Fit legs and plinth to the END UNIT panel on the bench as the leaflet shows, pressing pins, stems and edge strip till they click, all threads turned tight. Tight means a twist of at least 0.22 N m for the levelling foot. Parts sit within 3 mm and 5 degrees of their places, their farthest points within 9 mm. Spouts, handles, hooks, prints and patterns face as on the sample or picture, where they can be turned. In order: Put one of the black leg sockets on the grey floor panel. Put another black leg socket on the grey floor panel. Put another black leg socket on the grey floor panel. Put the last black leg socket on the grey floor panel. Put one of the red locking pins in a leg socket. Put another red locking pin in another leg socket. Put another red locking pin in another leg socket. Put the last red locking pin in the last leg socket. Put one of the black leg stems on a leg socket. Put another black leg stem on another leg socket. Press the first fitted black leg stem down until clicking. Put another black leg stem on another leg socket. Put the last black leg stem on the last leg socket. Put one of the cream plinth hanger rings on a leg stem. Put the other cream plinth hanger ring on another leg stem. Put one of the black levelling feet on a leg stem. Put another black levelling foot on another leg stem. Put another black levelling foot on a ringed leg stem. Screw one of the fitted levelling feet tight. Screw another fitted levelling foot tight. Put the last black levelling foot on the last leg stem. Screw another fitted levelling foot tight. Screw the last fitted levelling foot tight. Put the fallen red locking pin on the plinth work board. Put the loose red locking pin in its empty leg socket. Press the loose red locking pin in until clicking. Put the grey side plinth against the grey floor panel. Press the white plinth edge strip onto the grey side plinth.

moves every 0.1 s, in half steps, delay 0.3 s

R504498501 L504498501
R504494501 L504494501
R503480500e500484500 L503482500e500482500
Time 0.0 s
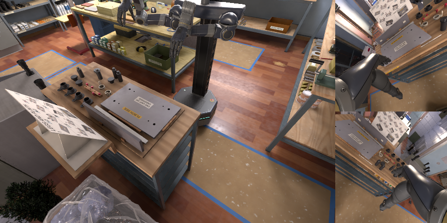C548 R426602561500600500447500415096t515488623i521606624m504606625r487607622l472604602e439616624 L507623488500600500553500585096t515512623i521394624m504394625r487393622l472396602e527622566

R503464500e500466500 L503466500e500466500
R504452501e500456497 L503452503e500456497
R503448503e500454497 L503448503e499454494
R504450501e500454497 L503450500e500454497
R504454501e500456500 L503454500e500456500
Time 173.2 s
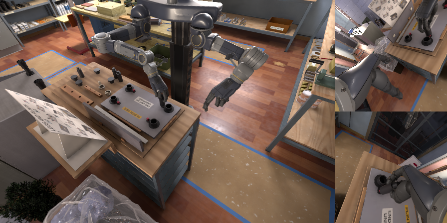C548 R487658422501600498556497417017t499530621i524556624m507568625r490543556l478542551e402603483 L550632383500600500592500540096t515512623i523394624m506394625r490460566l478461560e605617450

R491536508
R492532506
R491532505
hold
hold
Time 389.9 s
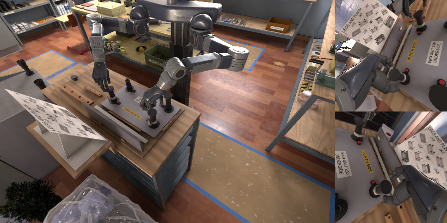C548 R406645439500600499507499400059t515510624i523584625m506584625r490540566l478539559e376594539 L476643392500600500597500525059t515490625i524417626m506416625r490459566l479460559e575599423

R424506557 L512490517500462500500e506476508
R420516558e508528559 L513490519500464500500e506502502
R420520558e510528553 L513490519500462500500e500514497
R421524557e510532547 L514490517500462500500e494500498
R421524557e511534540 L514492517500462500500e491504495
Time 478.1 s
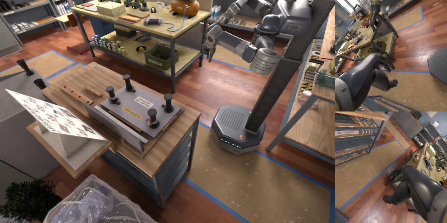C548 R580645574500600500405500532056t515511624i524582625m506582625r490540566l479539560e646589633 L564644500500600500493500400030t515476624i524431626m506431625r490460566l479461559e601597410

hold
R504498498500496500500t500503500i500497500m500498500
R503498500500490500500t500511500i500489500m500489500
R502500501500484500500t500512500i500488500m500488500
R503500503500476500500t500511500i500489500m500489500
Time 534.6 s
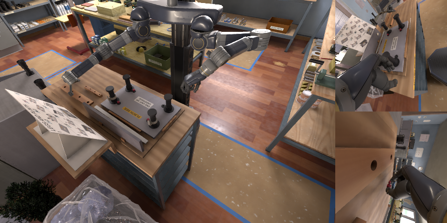C548 R324676494512563577401500516004t515534624i515561626m507545565r490542558l478541552e385633517 L525644420500600500600500497030t515476624i524431626m506431625r490460566l479461559e614596461

hold
hold
R502502501
R502506501
hold
hold
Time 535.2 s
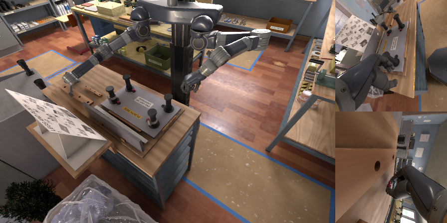C548 R324677494512563577401500516004t515534624i515561626m507545565r490542558l478541552e385634517 L525644420500600500600500497030t515476624i524431626m506431625r490460566l479461559e614596461

hold
hold
R502500504
hold
hold
hold
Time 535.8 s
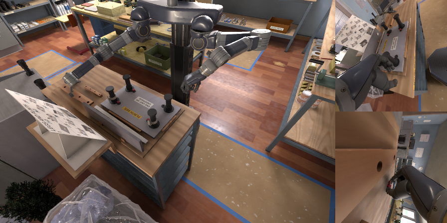C548 R324678494512563577401500516004t515534624i515561626m507545565r490542558l478541552e385634516 L525644420500600500600500497030t515476624i524431626m506431625r490460566l479461559e614596461

hold
R500502503
hold
hold
Rt501505499i501494498
Rt500502500i500498500
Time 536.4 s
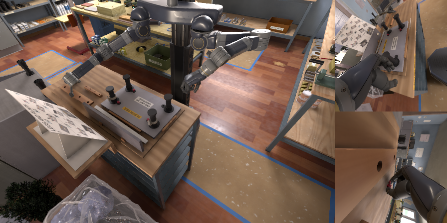C548 R324678494512563577401500516003t515534624i515561626m507545565r490542558l478541552e385634517 L525644420500600500600500497030t515476624i524431626m506431625r490460566l479461559e614596461

Rt500499500i500501500
Rt501498500i500502500
Rt501497500i500504500
Rt500496500i499505500
Rt500493500i499508500m500500502r500500502l500499503
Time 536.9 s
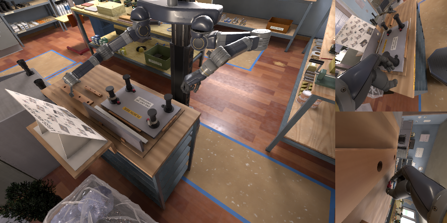C548 R324678494512563577401500516005t514533624i515561626m507545565r490542558l478541552e385634516 L525644420500600500600500497030t515476624i524431626m506431625r490460566l479461559e614596461

Ri499508500m500499507l500499504
R500500503t501495500i500506500r500499506l500499503
Rt501496500m499501504
Rt502497500m499500502r500499505l501500502
Rt501499500i500499500m500499503l501500504
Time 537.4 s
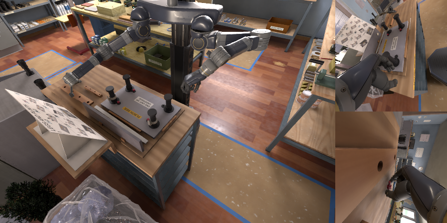C548 R324678494512563577401500516014t514527624i515568625m507544568r490542559l478540555e385634517 L525644420500600500600500497030t515476624i524431626m506431625r490460566l479461559e614596461

Rt501505499i501496499m500499502r500500501l501500503
Rm500500498r500500498l500500499
Ri501496499m500500497r500500497
Rt501504500i501495500m500500497r500500497
R502490501t501504500m500500497r500500497l501501498
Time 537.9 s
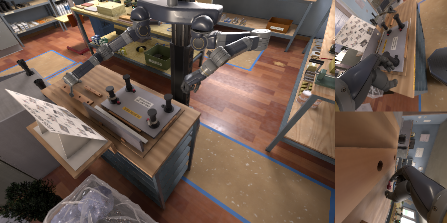C548 R324678494512563577401500516017t514525624i515570625m506543573r490540566l479539559e385634517 L525644420500600500600500497030t515476624i524431626m506431625r490460566l479461559e614596461

R502482501i501495499m500500497r500500497l501501498
R500484503t500495501i499502500m500500502r500500502l501499503
Rl501498503
Rr500500502l500499503
Rm500500502r500500502
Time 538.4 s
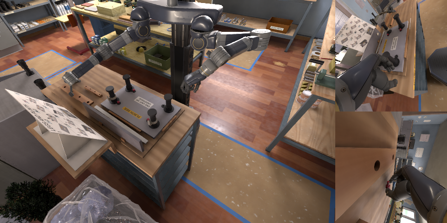C548 R324677494512563577401500516007t515532623i516564625m506543568r490540561l479540555e385633517 L525644420500600500600500497030t515476624i524431626m506431625r490460566l479461559e614596461

Rm500500502r500500502l500500501
R502496501m500500502
R502486501m500500502
R502476501500498500500m500501502
R502478501497494497500
R502484501494486498500
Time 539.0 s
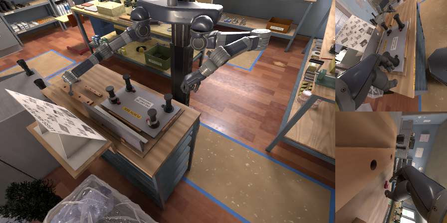C548 R324675494512563577401500516015t515526624i515568625m506543573r490540566l479539559e385633517 L525644420500600500600500497030t515476624i524431626m506431625r490460566l479461559e614596461

R503490503491476495500
R505494504490470494500
R506494505488468493500
R505494504488466493500
R503494503488466493500
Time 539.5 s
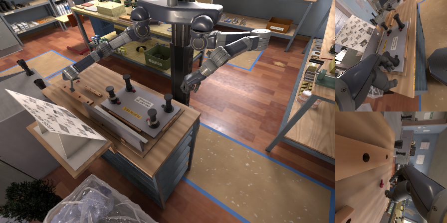C548 R324671494503567575400503502015t515526624i515568625m506544575r490540566l479539559e383633524 L525644420500600500600500497030t515476624i524431626m506431625r490460566l479461559e614596461

R505494504488466493500e505508556
R505494504487466494500
R505496504487466494500
R503496505488466493500
R502494504488466493500
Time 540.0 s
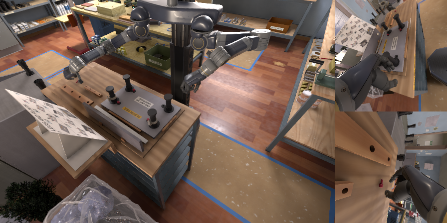C548 R324670494485575565405508469015t515526624i515568625m506544575r490540566l479539559e384637541 L525644420500600500600500497030t515476624i524431626m506431625r490460566l479461559e614596461

R502494504488466493500
R503494505488466493500e516504547
R503494505488468493500
R502494507487466494500
R503496505485466493500
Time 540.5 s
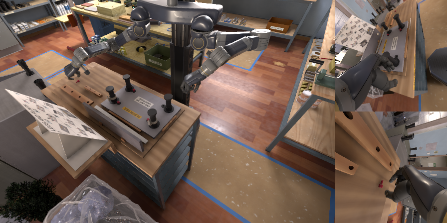C548 R324669494472583548421509439015t515526624i515568625m506544575r490540566l479539559e388641555 L525644420500600500600500497030t515476624i524431626m506431625r490460566l479461559e614596461

R503496505486466491500
R501496506488466493500
R501496506488466493500
R502496507490466494500e512498523
R502498507491466495500
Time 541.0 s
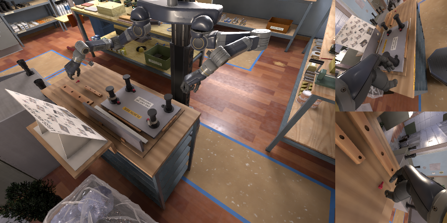C548 R324669495465590528446505416015t515526624i515568625m506544575r490540566l479539559e393642566 L525644420500600500600500497030t515476624i524431626m506431625r490460566l479461559e614596461

R503498505494464501500
R503500505497462503500
R503500505497462503500
R503500505499464504500
R503502505499464504500
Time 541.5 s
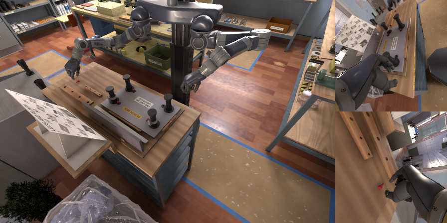C548 R324668495462592508476499403015t515526624i515568625m506544575r490540566l479539559e397642571 L525644420500600500600500497030t515476624i524431626m506431625r490460566l479461559e614596461

R502502507499462504500e494492501
R503502505499462504500
R503500505499464504500
R503500505499464504500
R502502507499462504500
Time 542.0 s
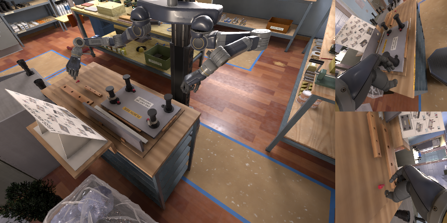C548 R325669496458591493512498401015t515526624i515568625m506544575r490540566l479539559e397642572 L525644420500600500600500497030t515476624i524431626m506431625r490460566l479461559e614596461

R501502506500462503500
R501502506500464503500
R502502507499464504500
R502500507499462504500
R502502504499462504500e477474481
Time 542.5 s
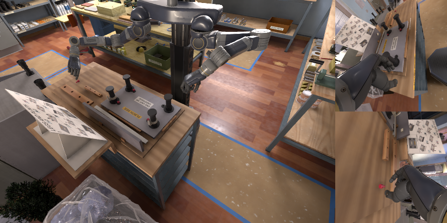C548 R325669496460589478546498411015t515526624i515568625m506544575r490540566l479539559e394640569 L525644420500600500600500497030t515476624i524431626m506431625r490460566l479461559e614596461

R502502504497464503500
R501502506499466504500
R501500506500470503500
R502500504500478503500
R503500503499484502500
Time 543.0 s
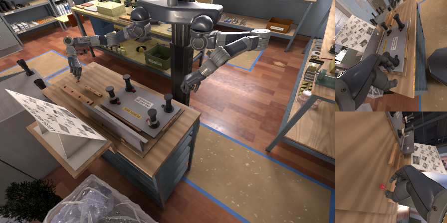C548 R325670497468587463573499432015t515526624i515568625m506544575r490540566l479539559e388635564 L525644420500600500600500497030t515476624i524431626m506431625r490460566l479461559e614596461

R502498501500490500500
R502498501
R502500501500498500500
hold
R502498501
